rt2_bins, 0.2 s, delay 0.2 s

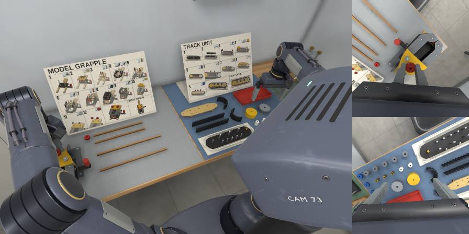R 410 -454 162, 0 0 -100, 34 94 0, 110. L 444 402 167, 0 0 -100, -63 78 0, 22. Base. Camera -43 204 749, 61 -29 -73, -39 -92 4

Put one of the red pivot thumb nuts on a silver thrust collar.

0 128 128 128 128 128 128 0 128 132 115 129 128 129 255 128 128 128
